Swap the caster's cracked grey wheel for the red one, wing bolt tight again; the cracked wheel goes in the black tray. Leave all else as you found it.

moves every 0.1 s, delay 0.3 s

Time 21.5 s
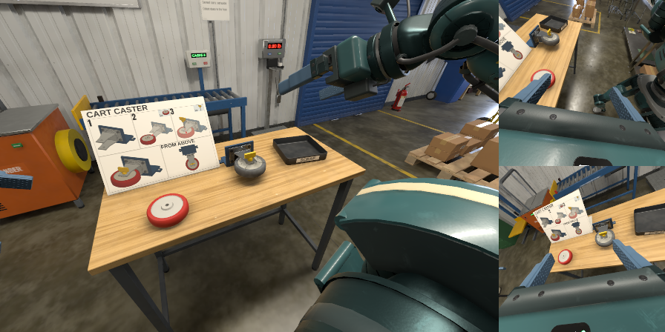C535 R524525352443551564581523553110e613537288 L420549296574551543546508412110e383571216 E458535

hold
E510501
E534505
E567509
E598514
E620517
E626518
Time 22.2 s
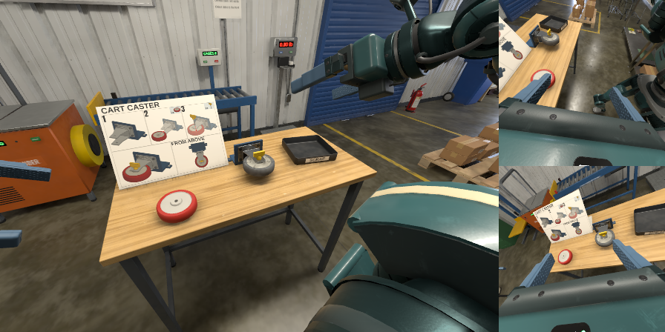C536 R539525348451551571587523543110e619537273 L429548305579551534535508407110e383570231 E465536

E616516
E591513
E555508
hold
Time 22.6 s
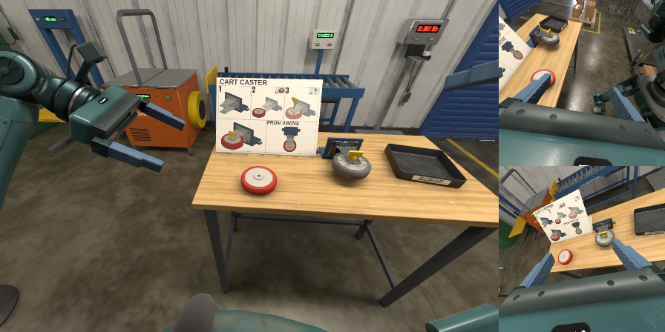C540 R593524312493551586597523494110e625535208 L476547330585551490483508402110e399569289 E495540

hold
hold
hold
hold
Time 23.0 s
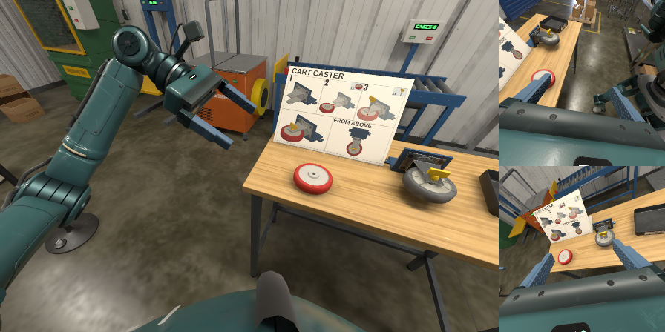C542 R606523293510551585594523475110e618535185 L495546333582551474465508407110e412568307 E506542

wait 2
R500495500e500495500 L500495500e500495500
R500487500e500487500 L500487500e500487500
R500480500e500480501 L500480500e500480500
R500476500e501478502 L500476500e501477501
R500473500e502477503 L500473500e501476502
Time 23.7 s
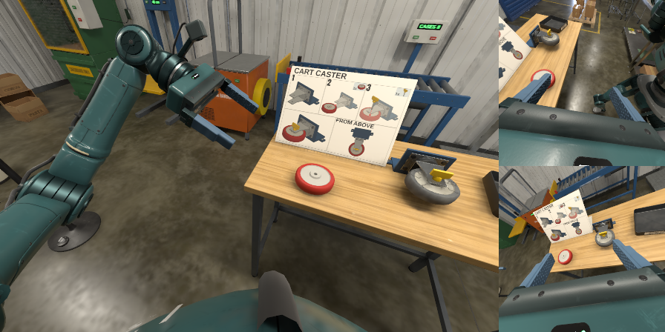C542 R606523293510551585594523475110e618535184 L495546333582551474465508407110e412568307 E506542

R500478500e501479501 L500478500e500479501
R500482500e500482500 L500482500e500482500
R500485500e498483497 L500486500e499484498
Re497488496 L500492500e499490497
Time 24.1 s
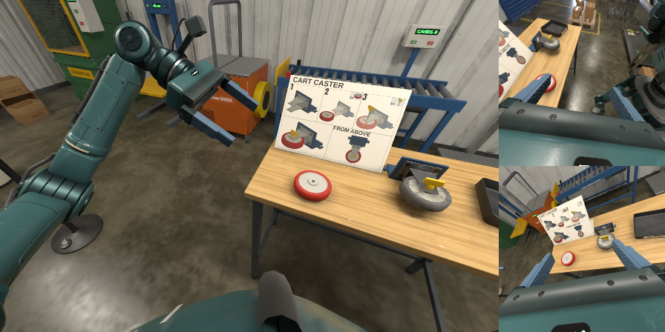C542 R606521293510551585594523475110e619533185 L495544333582551474465508407110e412566308 E506542

L500499500
R500500500
hold
hold
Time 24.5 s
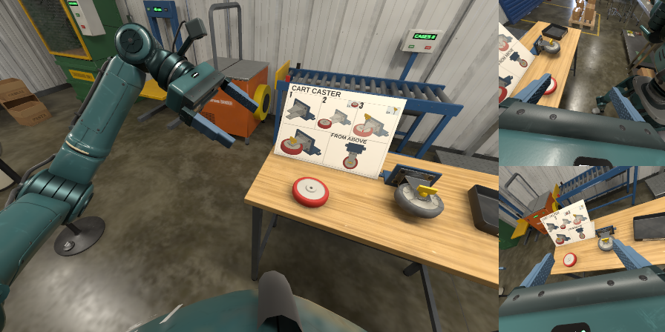C542 R606524293510551585594523475110e618535184 L495547333582551474465508407110e412569307 E506542

hold
B500499500
B500497500
B501494500
B501491500
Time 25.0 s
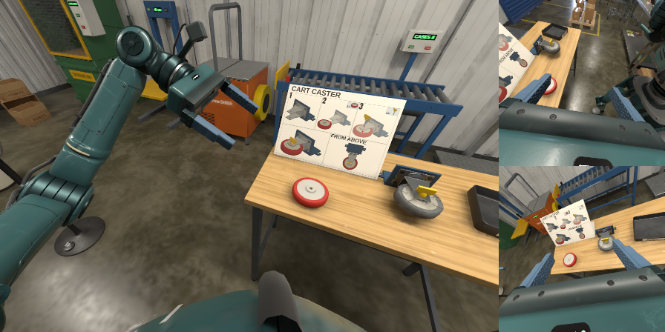C542 R606523293510551585594523475110e618535184 L495547333582551474465508407110e412569307 E506542

B501489499
B502486499
B502484500
B502482500
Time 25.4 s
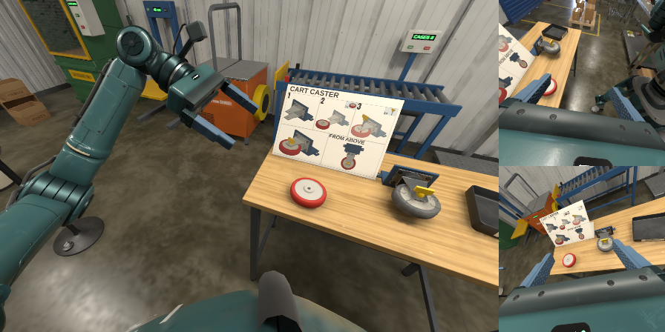C542 R606523293510551585594523475110e619535184 L495547333582551474465508407110e413569307 E506542

B502479499
B503477499
B503475499
B503473499
